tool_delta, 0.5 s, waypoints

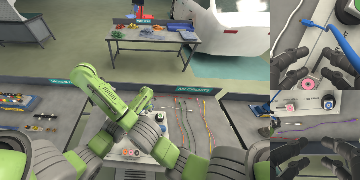R -159 487 356, 13 94 33, -99 8 14, 19, tips 18 -18 147, 18 18 147, -18 17 147, -18 -17 147. L 100 778 407, 10 99 4, 35 0 -94, 19, tips 18 18 146, 18 -17 147, -18 -18 147, -18 18 146. Base. Camera 891, 0 78 63, 100 0 0

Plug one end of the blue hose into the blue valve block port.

R500500500500500500501t500500500i500500500m500500500r500500500 L513492503501507499501i500500500m500500500r500500500 B500500499
